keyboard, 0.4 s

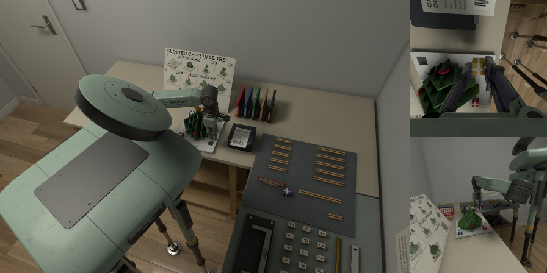R -45 994 825, 1 100 0, -29 0 -96, 25. Base. Camera 1097, -7 77 63, 100 9 0

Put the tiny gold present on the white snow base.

> a17 f36 w9 e2 x8
